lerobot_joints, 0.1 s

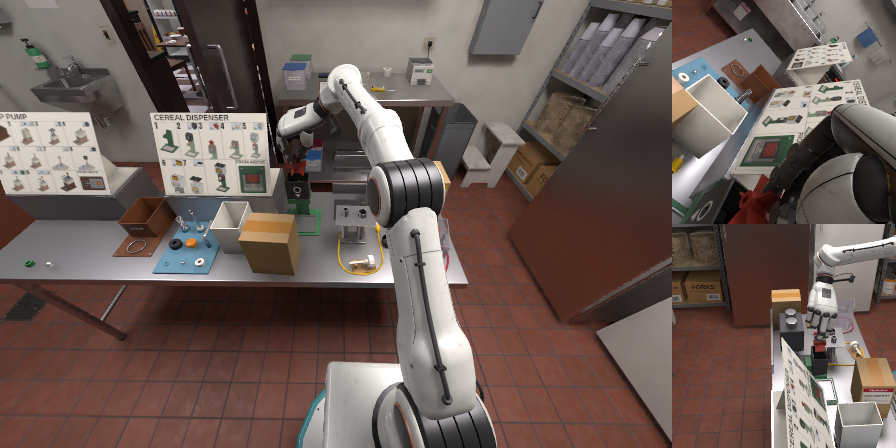R joints -13 43 49 -113 -82 113, 761 323 316, 23 13 -96, -2 99 13, 0, tips 21 56 176, 34 74 179, 9 76 178, -15 61 79, -31 59 72. Torso joints 471. Base. Camera 23 160 778, 68 2 -73, 3 -100 0
{"j1.pos": -13.2, "j2.pos": 43.2, "j3.pos": 48.8, "j4.pos": -112.7, "j5.pos": -82.5, "j6.pos": 112.8, "grip.pos": 0, "thumb_x.pos": 21.0, "thumb_y.pos": 55.7, "thumb_z.pos": 176.2, "index_x.pos": 33.8, "index_y.pos": 74.0, "index_z.pos": 178.6, "middle_x.pos": 9.0, "middle_y.pos": 76.3, "middle_z.pos": 177.6, "ring_x.pos": -14.7, "ring_y.pos": 60.8, "ring_z.pos": 79.2, "little_x.pos": -31.3, "little_y.pos": 59.4, "little_z.pos": 72.0, "t1.pos": 471.5, "forward.pos": 0.0, "left.pos": 0.0, "turn_left.pos": 0.0}

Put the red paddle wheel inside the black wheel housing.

{"j1.pos": -13.9, "j2.pos": 41.9, "j3.pos": 53.3, "j4.pos": -114.6, "j5.pos": -77.0, "j6.pos": 111.1, "grip.pos": 0, "thumb_x.pos": 23.1, "thumb_y.pos": 74.2, "thumb_z.pos": 169.8, "index_x.pos": 31.4, "index_y.pos": 64.5, "index_z.pos": 175.0, "middle_x.pos": 8.0, "middle_y.pos": 68.5, "middle_z.pos": 173.9, "ring_x.pos": -15.1, "ring_y.pos": 61.3, "ring_z.pos": 78.8, "little_x.pos": -30.6, "little_y.pos": 59.3, "little_z.pos": 72.0, "t1.pos": 471.5, "forward.pos": 0.1, "left.pos": -0.1, "turn_left.pos": 0.0}
